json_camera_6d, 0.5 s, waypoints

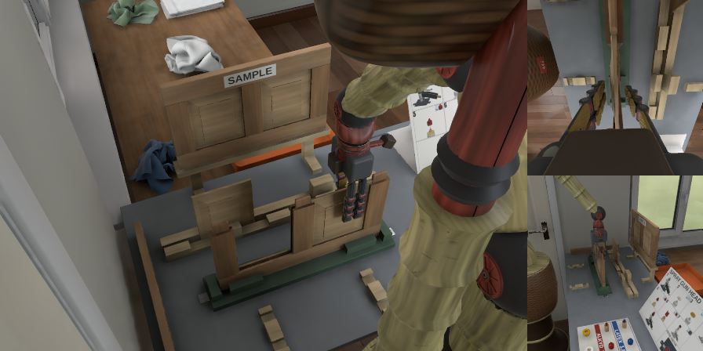R 187 65 1115, 5 70 71, -36 -65 67, 41. Camera 1841, -4 -69 -72
{"arm": {"position": [0.187, 0.065, 1.115], "rotation": [-0.932, 0.286, -0.222, -0.359, -0.651, 0.669], "gripper": 0.041}}

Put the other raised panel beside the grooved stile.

{"arm": {"position": [0.177, -0.005, 1.043], "rotation": [-0.932, 0.286, -0.223, -0.360, -0.651, 0.668], "gripper": 0.041}}
